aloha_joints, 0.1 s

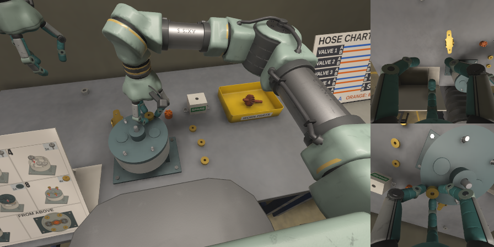R joints 90 9 -83 95 -130 119 137, 461 28 170, 0 0 -100, 3 100 0, 29, tips 0 -23 146, 19 11 146, -18 11 146. L joints 116 33 -110 68 -107 114 -66, 590 274 290, 0 0 -100, 50 -87 0, 59, tips 0 37 147, 33 -19 147, -32 -19 147. Torso joints 346. Camera 101 -12 573, 60 -11 -79, -18 -98 0
[2.021, 0.584, -1.911, 1.191, -1.861, 1.997, -1.151, 0.41, 0.000, 0.037, 0.147, 0.033, -0.019, 0.147, -0.032, -0.019, 0.147, 1.577, 0.164, -1.453, 1.661, -2.266, 2.081, 2.390, 0.20, 0.000, -0.023, 0.146, 0.019, 0.011, 0.146, -0.018, 0.011, 0.146, 0.346]

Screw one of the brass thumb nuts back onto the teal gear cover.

[2.020, 0.584, -1.911, 1.190, -1.860, 1.997, -1.152, 0.41, 0.000, 0.037, 0.147, 0.033, -0.019, 0.147, -0.032, -0.019, 0.147, 1.636, 0.167, -1.533, 1.658, -2.153, 1.970, 1.827, 0.22, 0.000, -0.024, 0.147, 0.021, 0.012, 0.146, -0.021, 0.012, 0.147, 0.346]
